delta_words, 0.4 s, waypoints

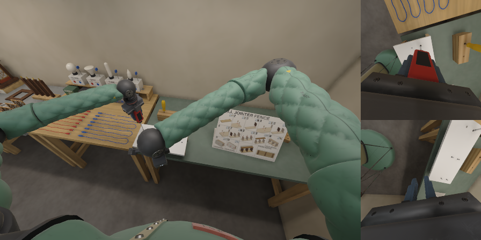R -85 558 287, 1 97 26, -33 -24 91, 18. L -258 588 574, 1 100 8, 63 -7 78, 42. Base. Camera 870, 0 74 68, 100 0 0

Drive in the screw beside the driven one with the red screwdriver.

R right 0 tipaway 0 L down 11 tipaway 0 close 9 B500500500
